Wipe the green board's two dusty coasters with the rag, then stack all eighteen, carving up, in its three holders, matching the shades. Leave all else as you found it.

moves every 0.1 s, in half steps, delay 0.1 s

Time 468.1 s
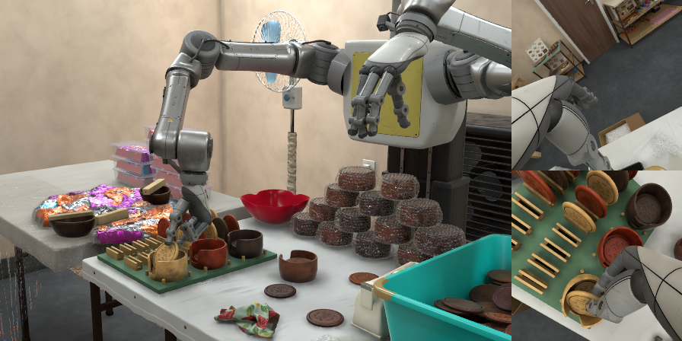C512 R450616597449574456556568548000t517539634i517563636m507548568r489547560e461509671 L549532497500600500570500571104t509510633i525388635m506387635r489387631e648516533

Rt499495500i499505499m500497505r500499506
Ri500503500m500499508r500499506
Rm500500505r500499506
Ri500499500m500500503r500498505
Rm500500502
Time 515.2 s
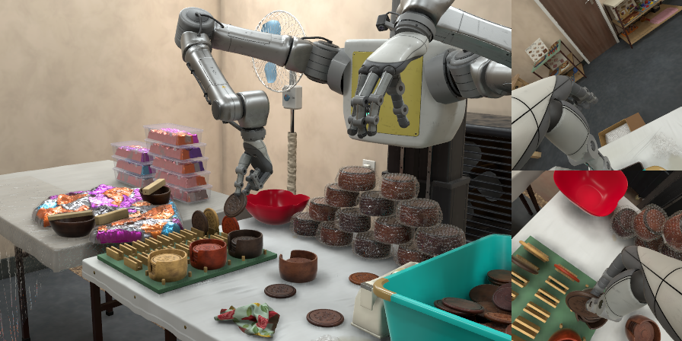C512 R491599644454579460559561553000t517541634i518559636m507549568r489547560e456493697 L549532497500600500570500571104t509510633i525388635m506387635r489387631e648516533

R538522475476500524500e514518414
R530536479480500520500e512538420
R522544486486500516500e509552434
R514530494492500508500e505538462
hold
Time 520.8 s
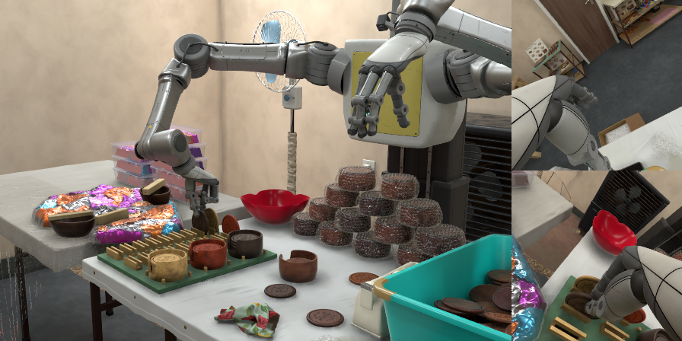C512 R460618670500600500575500566000t516538635i518556636m507547578r489543570e453511711 L549532497500600500570500571104t509510633i525388635m506387635r489387631e648516533

R502474500t502518494i502489495m500500497r500500497
R502454500t502517494m500500497r500500497
R502438502498500502500t501514495i502486494m500500497r500500497
R512426508490500510500t501514495m500500497r500500497e511442538
R524426510482500520500t501514495i503485494m500500497r500501497
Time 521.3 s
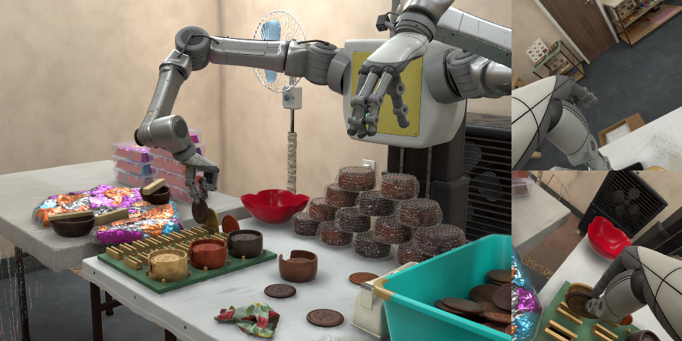C512 R461605670496600497575505566000t517540634i518558636m507547573r489543565e454502717 L549532497500600500570500571104t509510633i525388635m506387635r489387631e648516533

R536440499476500526500t501514495m500500497r500501497
R546462485477500528500t501514495m500500497
R553484471476500526500t501514495m500500497r500501498
R557498461476500524500t501514495m500501498
R559508457476500526500t501513495m500501498r500501499
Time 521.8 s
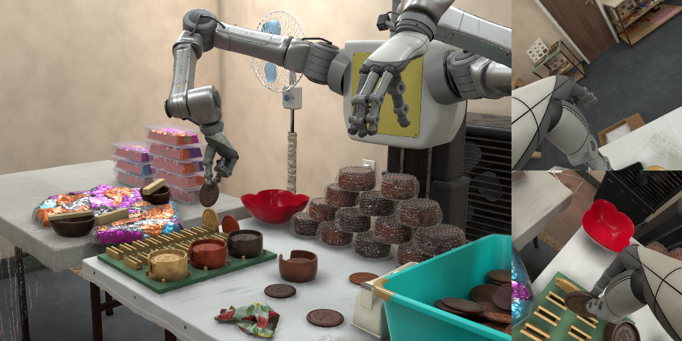C512 R472597664471592475569538561000t517540634i519558636m507548569r489545561e457492725 L549532497500600500570500572104t509510633i525388635m506387635r489387631e647516533

R561512457474500526500t501513495r500502499
R561512457474500526500t501514495e495492428
R561512457476500526500t501514495
R559514457476500526500t501514496
R557518457476500526500t501514496
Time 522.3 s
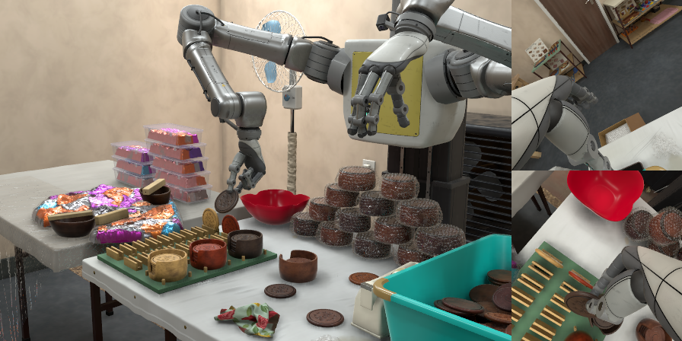C512 R487600650449574456555568549000t517540634i519558636m507548568r489547560e456492703 L549532497500600500570500571104t509510633i525388635m506387635r489387631e647516533

R555522455476500526500
R553526455474500526500e514566378
R543538463478500520500e516574398
R532544475486500514500
R516530490492500508500
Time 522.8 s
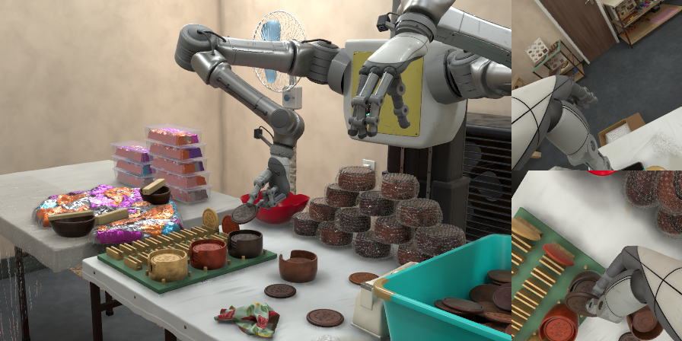C512 R498608639436552444539585535000t517540634i519558636m507548568r489547560e459509676 L549532497500600500570500571104t509510633i525388635m506387635r489387631e648516533

R504510500
hold
hold
hold
hold
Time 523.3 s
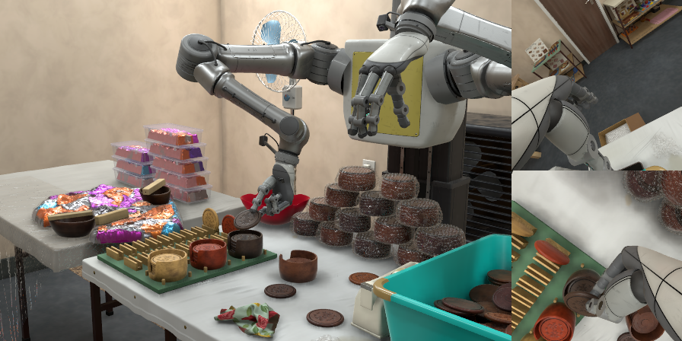C512 R499609638435551443538586533000t517540634i519558636m507548568r489547560e460511674 L549532497500600500570500571104t509510633i525388635m506387635r489387631e648516533

R498500504
R496500504
hold
hold
hold
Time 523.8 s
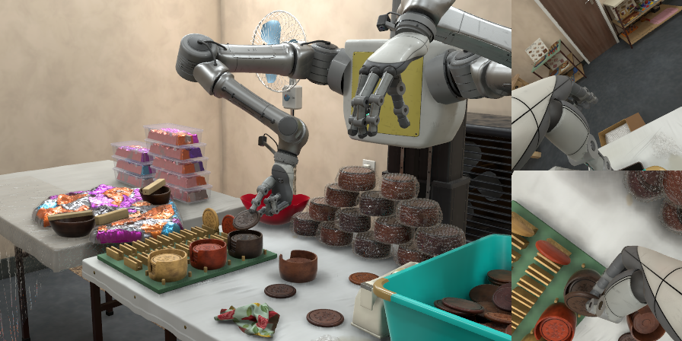C512 R498610638435551443538586533000t517540634i519558636m507548568r489547560e459511675 L549532497500600500570500571104t509510633i525388635m506387635r489387631e648516533

R496512498
R492524496
R490526494
R490518494500500500500t502510497i501489496
R494510498t501504499i500496499e502502496
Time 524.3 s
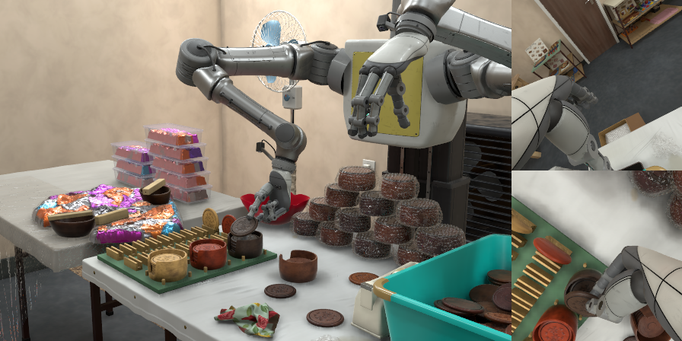C512 R496614637435551443538586534000t517540634i519558636m507548568r489547560e459515675 L549532497500600500570500571104t509510633i525388635m506387635r489387631e648516533

Rt500499500i500501500
hold
Rt500499500
Ri500501500
Rt500497500i500503500
